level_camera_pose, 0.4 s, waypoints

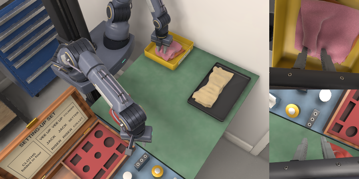R -78 909 351, 0 100 0, -99 0 15, 30. L 48 1051 961, -1 100 1, 88 1 -48, 30. Camera 1091, -9 83 55, 99 10 0
R481727338500600500401500515030 L512763490499600501588501452030

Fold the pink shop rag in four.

L511763491499600501588502452020
